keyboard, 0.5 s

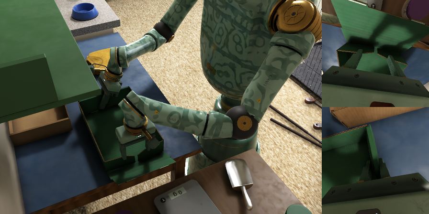R -240 856 944, -41 88 -22, -43 3 90, 21. L -86 813 671, -5 100 8, -89 -1 -45, 72. Base. Camera 879, -1 68 73, 100 1 0

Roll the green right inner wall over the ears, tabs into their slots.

R> w1 x14
